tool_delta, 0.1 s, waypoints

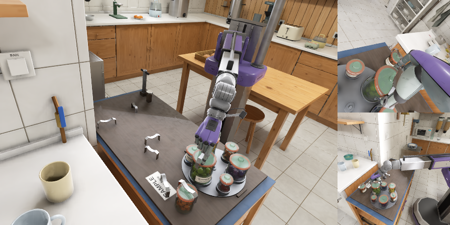R 201 525 563, 0 100 0, -43 0 -90, 52, tips 11 -3 123, 13 95 121, 7 32 70, -8 29 64, -17 31 56. Base. Camera 674, 6 54 84, 99 -11 0

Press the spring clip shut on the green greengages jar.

R500500501500498500509t498494497i500509497m500500500r500500499l501499501
